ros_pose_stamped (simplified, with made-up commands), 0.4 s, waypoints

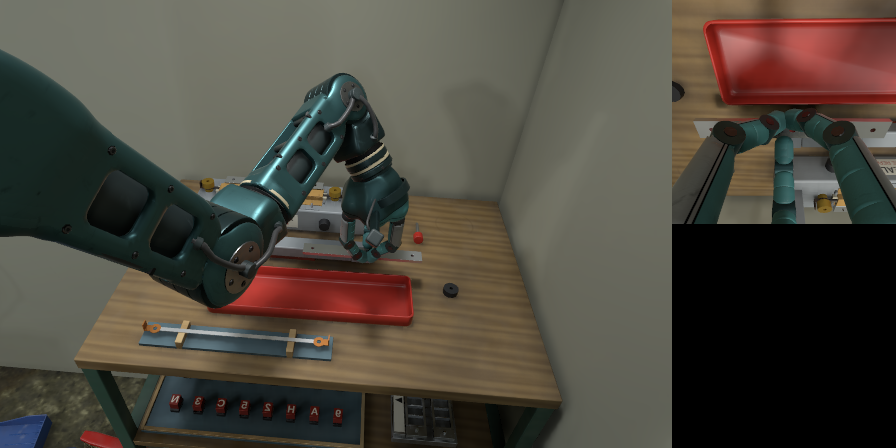R 451 -275 82, 7 0 -100, 56 83 4, 8, tips 0 -5 153, 6 4 154, -21 12 153. Base. Camera -88 -204 574, 78 -3 -63, 0 -100 4
pose: {position: {x: 0.4509, y: -0.2746, z: 0.0817}, orientation: {x: 0.293, y: 0.955, z: 0.010, w: 0.035}}
gripper: {position: 0.0079}
thumb: {thumb_x: 0.0000, thumb_y: -0.0050, thumb_z: 0.1529}
index: {index_x: 0.0064, index_y: 0.0037, index_z: 0.1535}
middle: {middle_x: -0.0210, middle_y: 0.0121, middle_z: 0.1531}
base: {forward: 0.0000, left: 0.0000, turn_left: 0.000}

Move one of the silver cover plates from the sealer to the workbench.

pose: {position: {x: 0.3265, y: -0.3404, z: 0.0538}, orientation: {x: 0.293, y: 0.955, z: 0.008, w: 0.034}}
gripper: {position: 0.0054}
thumb: {thumb_x: 0.0000, thumb_y: 0.0127, thumb_z: 0.1426}
index: {index_x: -0.0164, index_y: -0.0092, index_z: 0.1365}
middle: {middle_x: 0.0011, middle_y: -0.0009, middle_z: 0.1410}
base: {forward: -0.0001, left: 0.0000, turn_left: 0.000}
